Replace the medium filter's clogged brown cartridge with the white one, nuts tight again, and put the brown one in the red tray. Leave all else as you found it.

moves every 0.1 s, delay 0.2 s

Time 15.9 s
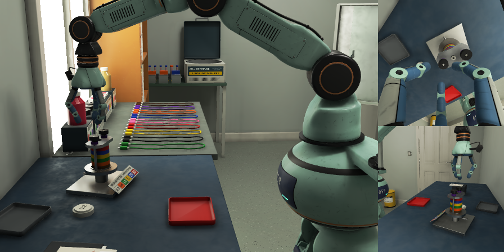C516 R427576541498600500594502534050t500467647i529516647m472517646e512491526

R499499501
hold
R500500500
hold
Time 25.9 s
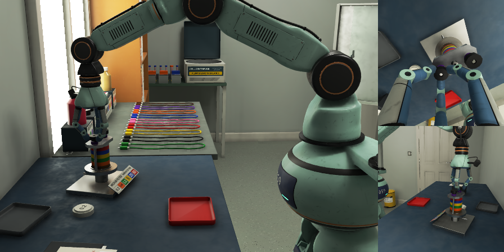C516 R429590540500600500593500538024t500481647i517510647m483510647e510496527

R500499500500445499500t500512494i487491492m515492492
R500500500500444499500t500514494i486490492m517491491
R500499500500444499500
R500499500499444499500t500513494i486489492
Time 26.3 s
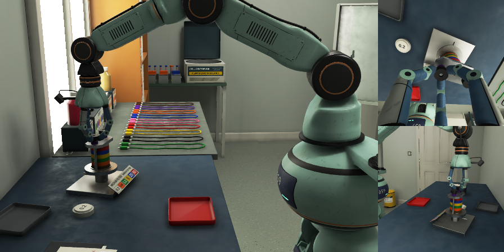C516 R429590540500600501527499596023t500481646i517511646m483510647e510496526

R500499500499444500500
R500499500500445500500
R500499500500444499500
R500499499500444499500
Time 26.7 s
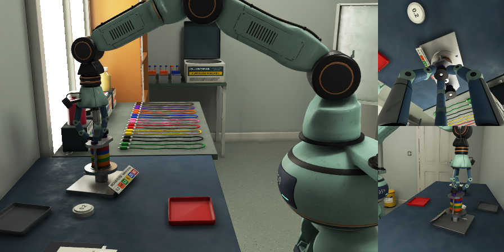C516 R430590540500600500446500584023t500481646i517511646m483510647e510496527

R500499499500445500500
R500499499500443500500
R500499499500443499500
R500499499500443499500
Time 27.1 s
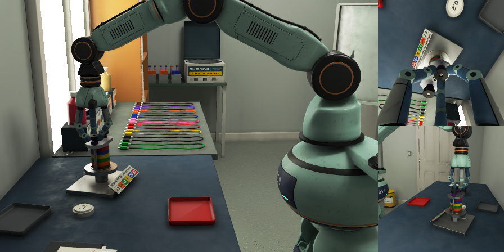C516 R429590540500600501401500516023t500481646i517511646m483510647e510495526

R500499499500444499500
R500499499500443499500
R500499499500443499500
R500499500500445499500
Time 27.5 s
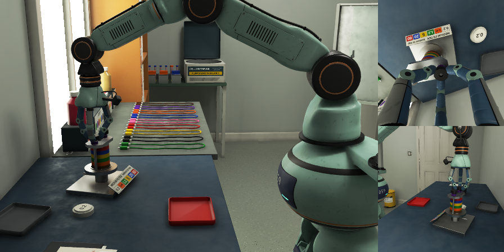C516 R429590540500600501423501436023t500481646i517510646m483510647e510496526

R500499500500445499500
R501499499499444499500
R501499499499445499500
R500499500500444500500
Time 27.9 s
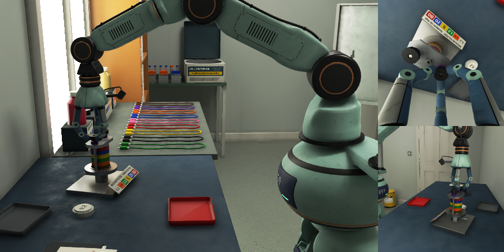C516 R429589540500600501497501400023t500481647i517510646m483510646e510496526

R500499500500450500500
R501499500500460500500i487488492
R500499500500473500500
R500499500500488500500
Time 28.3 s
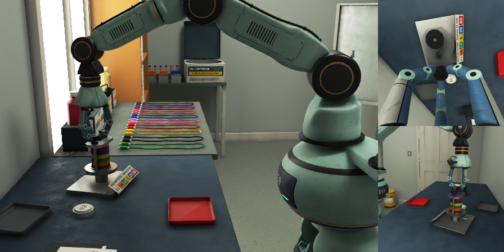C516 R429589540500600500569500427023t500481647i517510646m483510646e510496526

hold
hold
hold
hold
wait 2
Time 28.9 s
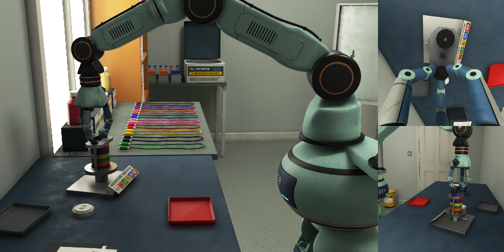C516 R429589540500600500580500440023t500481647i517509646m483510646e510496526

R501498500
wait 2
R501499500500501500500t500510496i489492494m512493494
R500499500500503500500t500504498i496497498m504497498
R500498500500503500500t500499500i501501500m499501500
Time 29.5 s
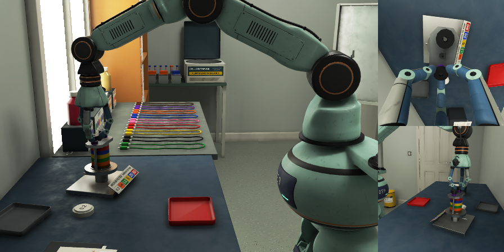C516 R429589540500600500580500440023t500480647i517509646m483510646e510495526

R501499501500504500500t500497500i503502500m497502500
R501499501500513500500t500495500i504502500m496502500
R500499500500524500500t500495500i504503500m496502500
R500500500500538500500i502502500
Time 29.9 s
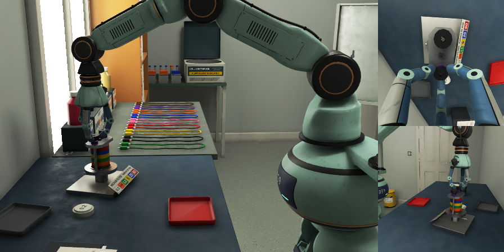C516 R430589540500600500575500434029t500478647i519510646m481512647e510495527

R500501500500549500500t500499500
R500501500501555500500
R500500500501556500500
R500500499500556501500
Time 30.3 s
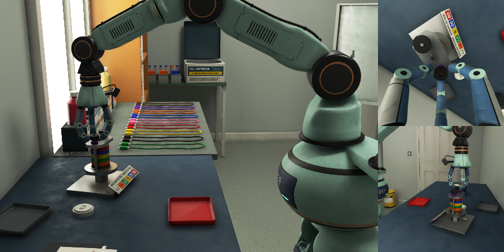C516 R430589540500600500522500403036t500474647i522513646m478513647e510495527

R500500500500557501500
R500500500500556501500
R500500500500555501500
R500500500500556500500
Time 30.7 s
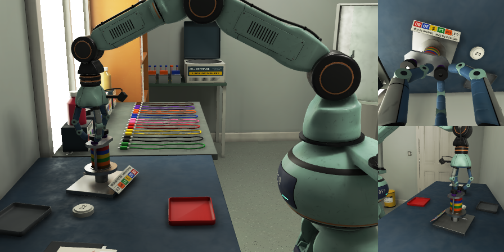C516 R430589540500600501442501419036t500474647i522513646m478513647e510495526

R500500500500556500500
R500500500500555501500
R500500500500556501500
R500500500500556501500
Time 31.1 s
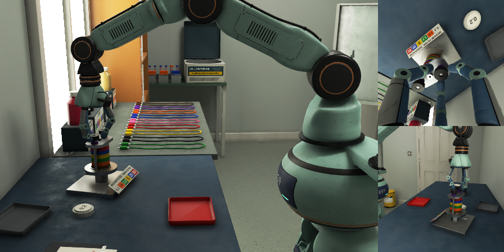C516 R430589540500600501401500490036t500474647i522513646m478513647e510496526

R500500500500556501500
R500500500500556500500
R500500500500555500500
R500500500500556501500
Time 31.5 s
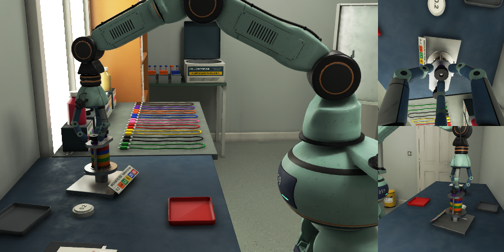C516 R430589540500600501426500568036t500474647i522513646m478513647e510495526

R500500500500556501500
R500500500500557501500
R500500500501556500500
R500499500501555500500
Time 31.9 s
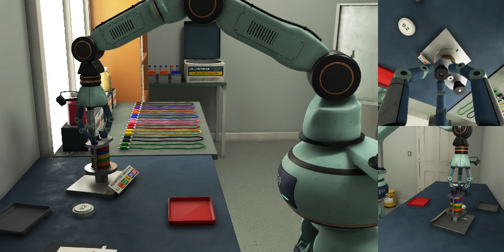C516 R430589540500600500502500600036t500474647i522513646m478513647e510495527

R500500500500556501500
R500500500500556501500
R500500500500551501500
R500500500500533500500
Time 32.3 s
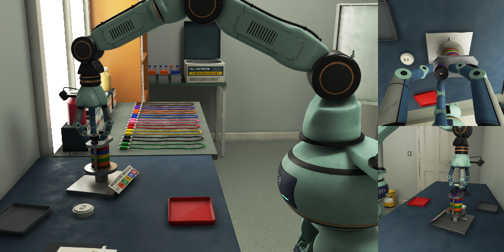C516 R430589540500600500576500565036t500474647i522513646m478513647e510495526

hold
hold
hold
hold
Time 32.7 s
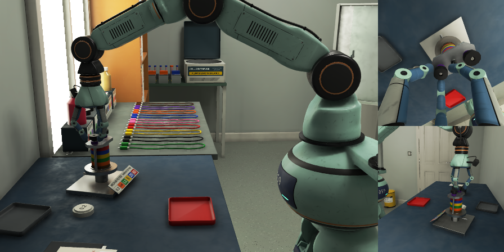C516 R430589540500600500595500531036t500474647i522513646m478513647e510496527

hold
R500501499
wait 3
Rt500506500i496498501m505497500
hold
Rt500506500i496498500
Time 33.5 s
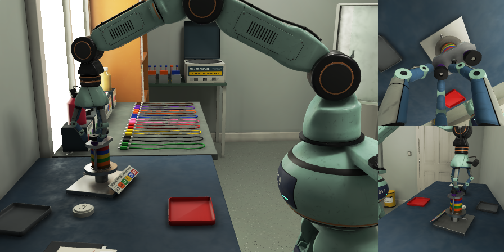C516 R430589540500600500595500531036t500474647i522513646m478513647e510496526

Ri494497500m505497500
Rt500501499i499499499m505497499
Ri499499499m505497499
Rt500507497i493495496m506496497
Rt500511496i487492494m510494495
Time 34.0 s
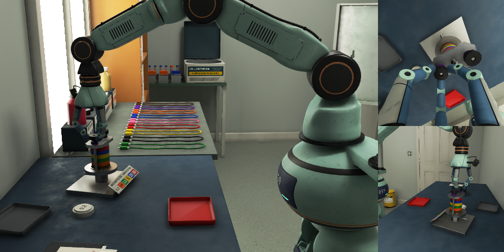C516 R430589540500600500595500531026t500479647i519511648m483510647e510496526

R499500501500488500500t500512496i486492494m511493494
R500500501500465500500
R500500501500450500500i488491494m512493494
R500500501500445500500t500511495i488490493m513493493
R500500500500444499500t500513494i487489492m515492492
